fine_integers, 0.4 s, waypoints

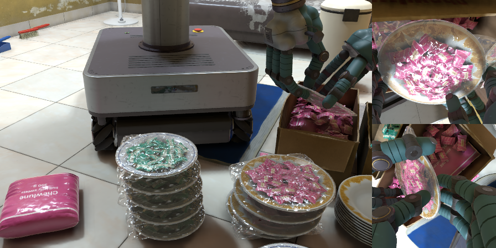R 369 370 251, -4 32 -95, 19 -93 -32, 14, tips 0 -21 231, 37 16 234, 0 21 234, -37 20 235. L 360 456 198, 7 -61 -79, 87 -35 34, 202, tips 0 116 233, 37 -117 234, 0 -123 231, -37 -119 233. Camera 1294 -86 626, -88 11 -46, 12 99 0
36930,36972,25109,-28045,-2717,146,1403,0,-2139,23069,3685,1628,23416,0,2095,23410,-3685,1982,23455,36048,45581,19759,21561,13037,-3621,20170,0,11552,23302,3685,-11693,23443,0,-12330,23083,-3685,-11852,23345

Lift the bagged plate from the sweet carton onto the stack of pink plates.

46230,28825,31095,-27269,-917,-385,7,0,-1377,22793,3685,1243,23286,0,1624,23264,-3685,1420,23260,46482,37900,26861,23494,12266,-3132,19562,0,9737,23812,3685,-10749,23783,0,-11268,23487,-3685,-10922,23617
